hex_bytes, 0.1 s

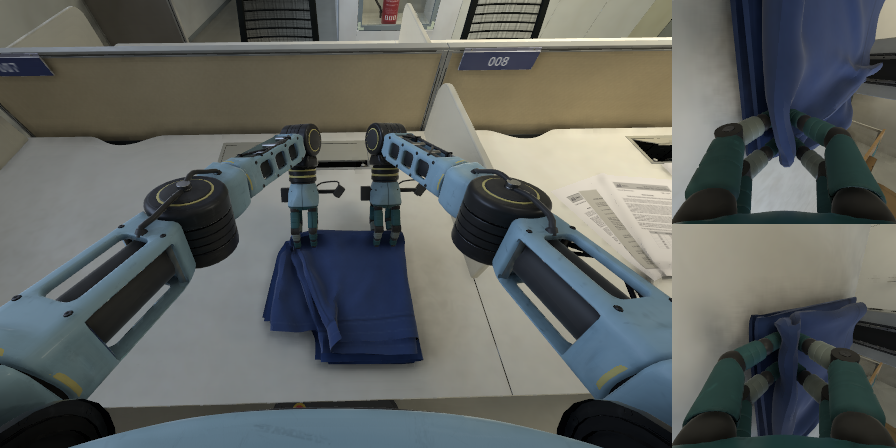R 110 546 338, 2 76 -65, 3 -65 -76, 3, tips 20 -5 130, 19 13 131, -19 11 131, -19 -7 130. L -69 545 333, 2 77 -64, 3 -64 -76, 1, tips 18 8 130, 19 -9 131, -19 -8 131, -19 11 132. Base. Head 0 55. Camera 1349, 0 82 57, 100 0 0

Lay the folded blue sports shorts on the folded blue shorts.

800800800800800800FFF800800800800800800800800800800800800800800800800800800FFF800800800800800800800800800800800800800800800800800
